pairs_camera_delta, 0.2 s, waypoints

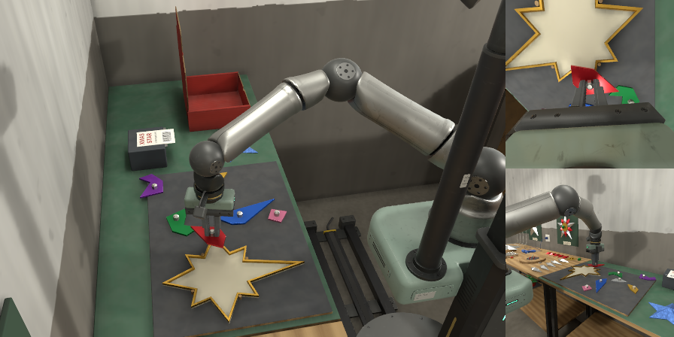R -99 152 1203, 0 77 63, -100 -5 5, 14. Base. Camera 960, 1 -78 -63

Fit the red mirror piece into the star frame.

position x=-12 y=+20 z=-24 rotation rx=+0.1 ry=-12.8 rz=-10.4 grip=-13
